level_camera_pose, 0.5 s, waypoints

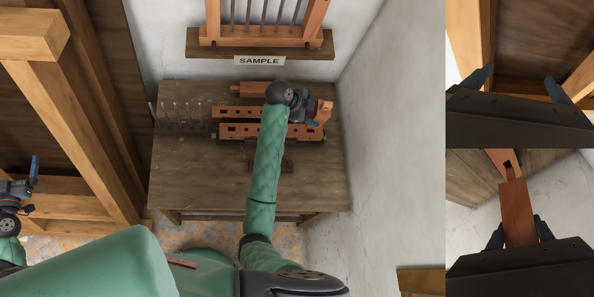R 334 1026 514, 74 67 -2, 17 -16 97, 56. L -648 967 322, -10 7 99, -100 0 -10, 110. Base. Camera 1271, 0 94 35, 100 0 0
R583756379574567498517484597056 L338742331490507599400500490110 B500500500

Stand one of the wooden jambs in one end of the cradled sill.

R589762383575567499502500600046 L338742330490507599400500490110
